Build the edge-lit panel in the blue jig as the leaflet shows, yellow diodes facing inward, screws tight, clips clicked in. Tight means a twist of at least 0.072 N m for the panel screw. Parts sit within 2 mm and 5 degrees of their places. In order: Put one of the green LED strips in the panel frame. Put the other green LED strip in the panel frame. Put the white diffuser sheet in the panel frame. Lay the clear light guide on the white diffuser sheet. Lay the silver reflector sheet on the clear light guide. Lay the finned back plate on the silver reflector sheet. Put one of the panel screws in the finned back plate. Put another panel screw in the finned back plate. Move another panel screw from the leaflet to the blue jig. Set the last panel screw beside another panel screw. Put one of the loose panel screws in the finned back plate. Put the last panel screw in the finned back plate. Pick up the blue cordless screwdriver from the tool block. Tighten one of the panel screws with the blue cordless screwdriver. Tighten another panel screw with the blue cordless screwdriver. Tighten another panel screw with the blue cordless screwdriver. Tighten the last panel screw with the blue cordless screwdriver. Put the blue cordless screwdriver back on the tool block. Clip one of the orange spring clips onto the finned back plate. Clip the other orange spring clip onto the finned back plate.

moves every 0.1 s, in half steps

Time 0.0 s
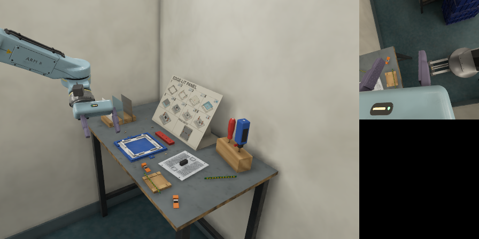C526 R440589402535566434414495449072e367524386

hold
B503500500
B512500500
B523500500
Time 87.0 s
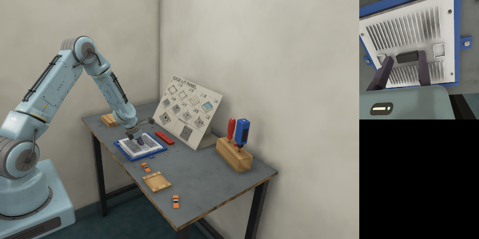C526 R459664521534591525559500419052e410548482

R503470495
R502472498
R500484500
hold
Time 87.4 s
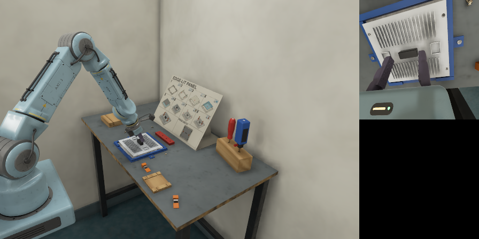C526 R459660520534591525559500419052e410544479

hold
hold
R500496502510496496470
R501494504523494494500
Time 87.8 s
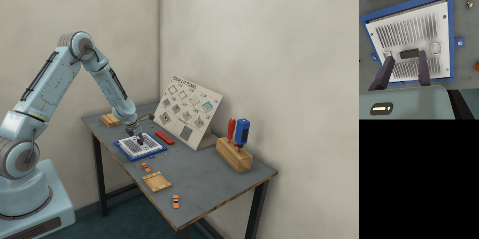C526 R459659521535589530560504420045e410544478

R501492506532492495500
R503490506532488497500
R503490506532486497500
R503490504532486499500
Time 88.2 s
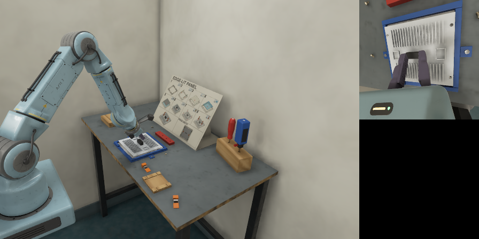C526 R459657522533578553567520429022e414543476

R501492504531484501500
R501492504529482505500
R497492507528478507500
R497492507524476510500
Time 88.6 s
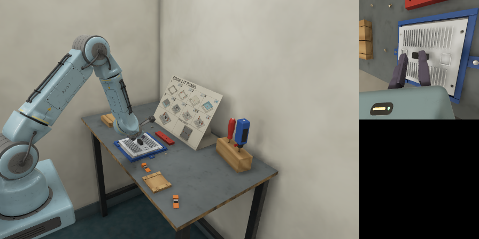C526 R459655523521565573575537445022e425545470

R493494507518474513500
R491496510513472516500
R490498512505472517500
R488500512499474516500
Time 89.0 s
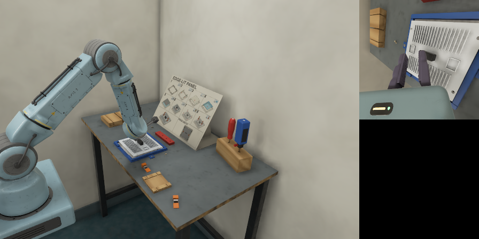C526 R458654525501561579579548462022e436548463

R484502513494476515500
R484506513491478516500
R484506515488480514500
R481506517486482515500
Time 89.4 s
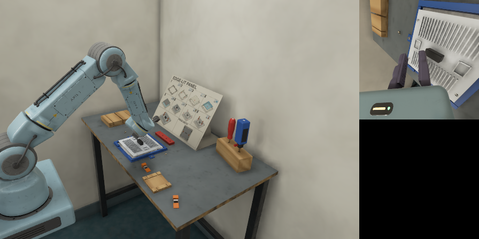C526 R454655528482565574579555472022e440550462

R479504518484482513500
R479506518482482511500
R477508522479484510500
R476508524477486510500
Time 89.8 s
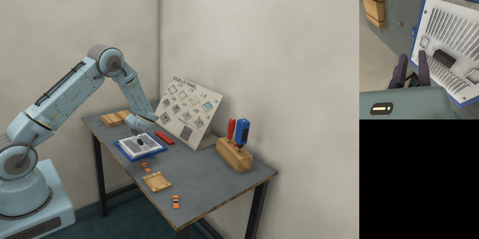C526 R449657533466573560577558474022e437552467

R476506524475488508500
R476508526473488507500
R475508531472490505500
R475508533470492503500
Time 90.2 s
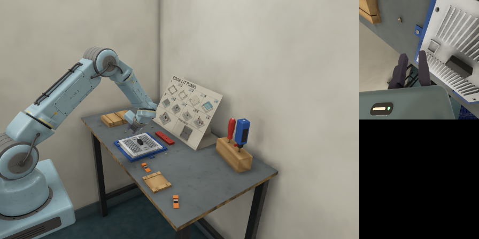C526 R444658539458581541577555469022e430556476

R475508533469496499500
R475510535469498497500
R476508537468500493500
R478510536468502491500
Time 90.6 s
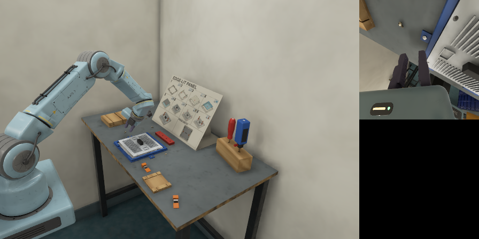C526 R439660546461590521579544458022e421561487

R478508538467504487500
R482508538467506485500
R484508537469508483500
R488508535472510480500
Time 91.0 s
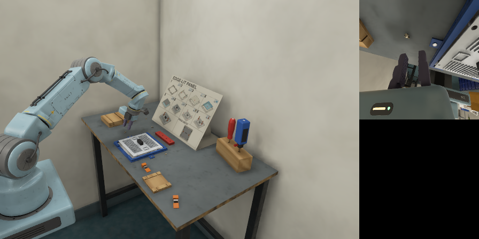C526 R435662555472596500581524446022e410570497

R492506534474512478500
R495504531476512478500
R496506523481508481500
R496504515487506486500
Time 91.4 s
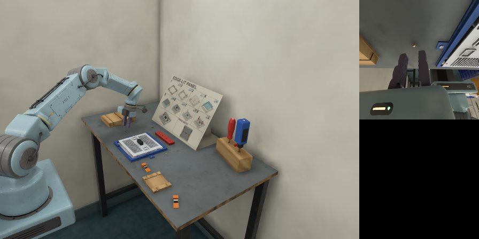C526 R433663560486598486578503438022e403580503

hold
R498500502498502498500
hold
hold
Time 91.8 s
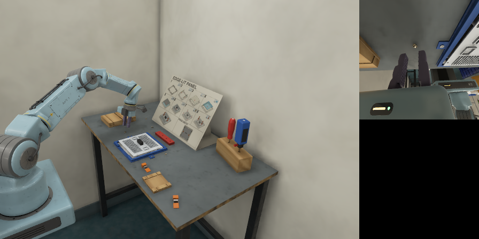C526 R433663561487598484577500437022e402582504

R496524499500490500500
R489544498500482502500
R488544500500488502500
R494528501
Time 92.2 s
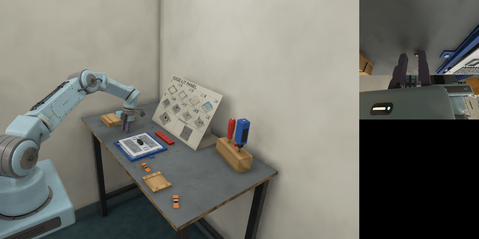C526 R431670561488598483582501443022e401586505

R498514500
R498504502500498500500
hold
hold
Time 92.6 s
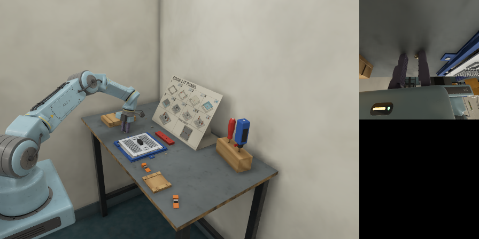C526 R431671561488598483583500444022e401587506

R500502500500500500478
hold
hold
hold
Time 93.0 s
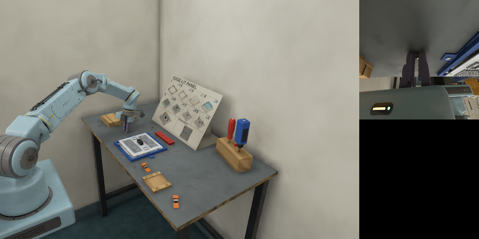C526 R431671561488598483583500444008e401587506

hold
hold
R500500500
R500490500
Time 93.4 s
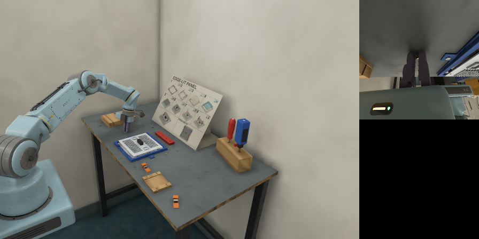C526 R431671561488598483583500444007e401587506

R500480500502502500500
R500478500503506493500
R500484500504510487500
R500488498507514481500
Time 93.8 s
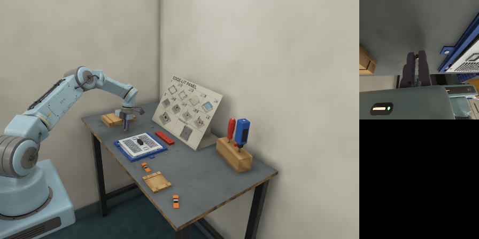C526 R431667561494599486579497439007e398583505

R501484494510520476500
R498484490510522474500
R496486487510522474500e442462492
R493490481512522474500e440466492
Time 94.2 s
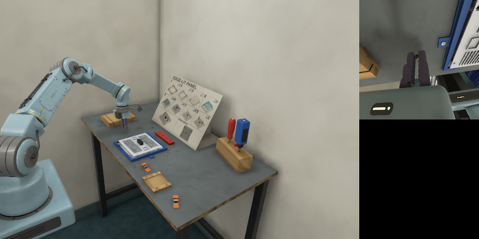C526 R431664558510599494567489427007e386575504

R492490477511522472500e434470491
R490490475509522472500e426480492
R489492471510522474500
R488494467512522474500
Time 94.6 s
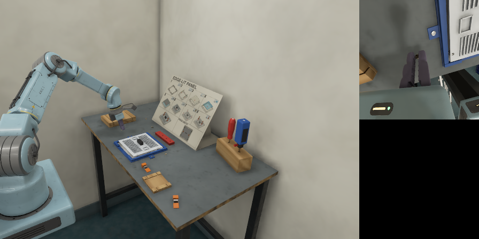C526 R429662552529596499551484415007e371570502

R488494466511522472500
R488496466509520472500
R488496466509520472500
R488496464511520472500
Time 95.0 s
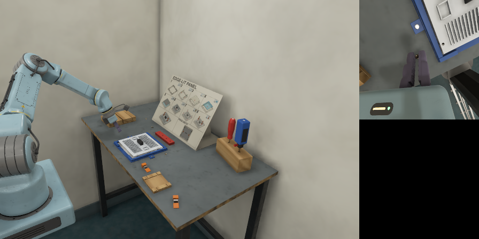C526 R426661545548588501533483407007e354571500

R488496464511520472500
R490498465511520472500
R493498469511520472500
R493498471511520472500
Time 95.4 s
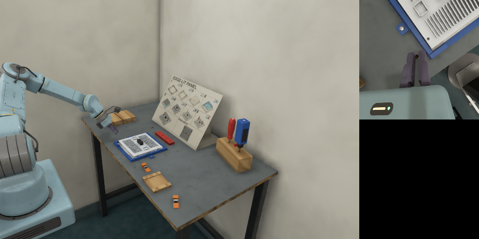C526 R424661537565576500515487402007e336580497

R496498474511518472500
R498498478513518471500
R501498482513518471500
R504500487513516469500
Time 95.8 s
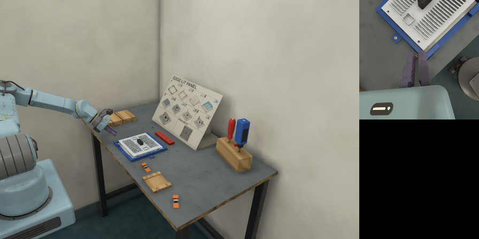C526 R424660533579561497499495400007e322597493

R507504491513514471500
R511510496509508482500
R514516498
R512512498e509504507
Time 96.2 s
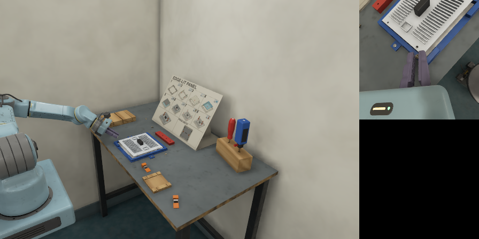C526 R426662532585552495494501400007e318611492

Re505494503
hold
hold
R523504502
